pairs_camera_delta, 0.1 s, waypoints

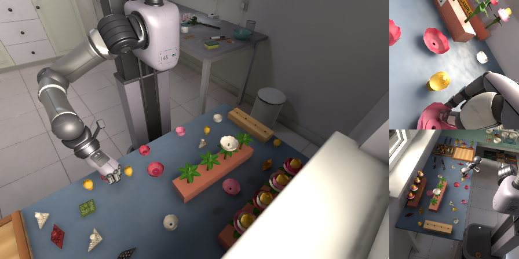R -244 148 591, -6 71 70, 87 38 -32, 0, tips 12 31 105, 14 44 105, 5 37 61, -8 34 54. Base. Camera 549, 6 -71 -70

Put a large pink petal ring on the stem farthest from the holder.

position x=+12 y=-26 z=-28 rotation rx=+0.0 ry=+0.1 rz=-0.2 thumb thumb_x=+1 thumb_y=+3 thumb_z=-1 index index_x=+0 index_y=-3 index_z=-1 middle middle_x=+0 middle_y=+0 middle_z=+0 | base forward=+0 left=+1 turn_left=+0.0
